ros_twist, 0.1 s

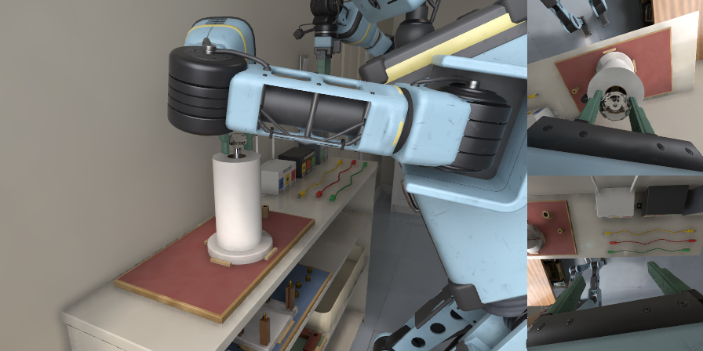R 324 -380 365, 0 0 -100, 0 -100 0, 110. L 448 50 256, 0 0 -100, 64 77 0, 45. Base. Camera 168 808 446, 27 -91 -30, -96 -28 -1

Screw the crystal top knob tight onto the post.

right_twist: {linear: {x: 0.000, y: 0.000, z: 0.000}, angular: {x: 0.00, y: 0.00, z: 0.00}}
right_gripper: {position: 0.110}
left_twist: {linear: {x: -0.007, y: 0.002, z: 0.000}, angular: {x: 0.00, y: 0.00, z: 0.00}}
left_gripper: {position: 0.066}
cmd_vel: {linear: {x: 0.000, y: 0.000}, angular: {z: 0.00}}
